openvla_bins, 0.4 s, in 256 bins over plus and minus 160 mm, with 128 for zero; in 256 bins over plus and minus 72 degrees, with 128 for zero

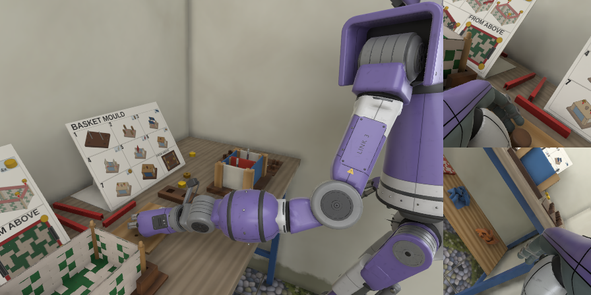R 581 206 1018, -10 74 66, -95 -27 16, 96, tips 15 -12 123, 21 106 124, 4 106 125, -13 107 122. L -210 204 765, -36 25 90, 91 -11 39, 42, tips 15 -19 124, 24 -75 126, 6 -75 125, -10 -40 66. Base. Camera 1303, 4 -93 -36

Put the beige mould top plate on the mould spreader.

128 128 128 128 128 128 255 128 128 128 128 128 128 128 128 128 128 128 128 128 128 128 128 128 128 85 128 125 128 128 132 128 128 132 128 128 128 128 128 128 128
